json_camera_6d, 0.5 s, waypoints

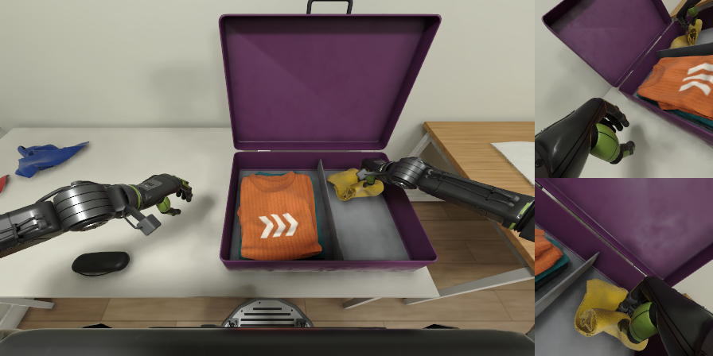R 339 10 723, 2 55 83, -2 -83 55, 2, tips 6 30 123, 21 44 123, 2 49 125, -13 47 122, -28 87 110. L -231 71 541, 6 52 85, -41 79 -45, 26, tips 15 -26 125, 21 -67 125, 4 -68 125, -13 -68 122, -28 -70 109. Base. Head 0 52. Camera 675, 0 -62 -79
{"right": {"position": [0.339, 0.010, 0.723], "rotation": [-1.000, 0.022, 0.004, -0.016, -0.832, 0.554], "gripper": 0.002, "thumb": [0.006, 0.030, 0.123], "index": [0.021, 0.044, 0.123], "middle": [0.002, 0.049, 0.125], "ring": [-0.013, 0.047, 0.122], "little": [-0.028, 0.087, 0.110]}, "left": {"position": [-0.231, 0.071, 0.541], "rotation": [0.912, 0.320, -0.257, -0.406, 0.793, -0.454], "gripper": 0.026, "thumb": [0.015, -0.026, 0.125], "index": [0.021, -0.067, 0.125], "middle": [0.004, -0.068, 0.125], "ring": [-0.013, -0.068, 0.122], "little": [-0.028, -0.070, 0.109]}, "base": [0.000, 0.000, 0.000], "head": [0.001, 0.906]}

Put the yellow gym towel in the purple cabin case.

{"right": {"position": [0.339, 0.075, 0.727], "rotation": [-1.000, 0.025, 0.006, -0.017, -0.814, 0.581], "gripper": 0.000, "thumb": [0.019, 0.065, 0.107], "index": [0.018, 0.027, 0.114], "middle": [0.005, 0.040, 0.119], "ring": [-0.012, 0.048, 0.122], "little": [-0.028, 0.089, 0.109]}, "left": {"position": [-0.231, 0.071, 0.541], "rotation": [0.912, 0.320, -0.257, -0.406, 0.793, -0.454], "gripper": 0.026, "thumb": [0.015, -0.026, 0.125], "index": [0.021, -0.067, 0.125], "middle": [0.004, -0.068, 0.125], "ring": [-0.013, -0.067, 0.122], "little": [-0.027, -0.069, 0.109]}, "base": [0.000, 0.000, 0.000], "head": [-0.001, 0.907]}
